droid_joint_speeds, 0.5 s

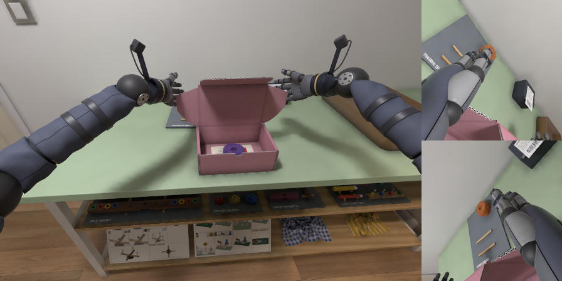R joints 79 44 -62 66 103 -41 78, 763 -220 1028, 30 95 -11, 84 -32 -44, 29, tips 55 104 75, 27 143 97, 5 153 103, -17 145 97, -40 121 88. L joints 80 26 -67 76 56 -39 129, 756 11 1027, 37 -92 -11, -82 -38 44, 29, tips 55 -104 74, 27 -144 97, 4 -151 106, -17 -145 97, -40 -124 84. Torso joints 541. Base. Head -3 36. Camera 138 -5 1268, 80 -4 -59, -5 -100 0

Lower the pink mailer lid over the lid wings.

[0.00, 0.11, -0.10, 0.28, -0.16, 0.12, 0.29, 0.69, 0.000, 0.000, 0.000, 0.000, 0.000, 0.000, 0.000, 0.000, 0.000, 0.000, 0.000, 0.000, 0.001, 0.001, -0.002, -0.03, -0.01, -0.01, 0.16, -0.20, -0.09, 0.23, 0.70, 0.000, 0.000, 0.000, 0.000, 0.000, 0.000, 0.000, 0.000, 0.000, 0.000, 0.000, 0.000, 0.000, 0.000, 0.000, 0.000, 0.000, 0.000, 0.000, 0.00, 0.00]
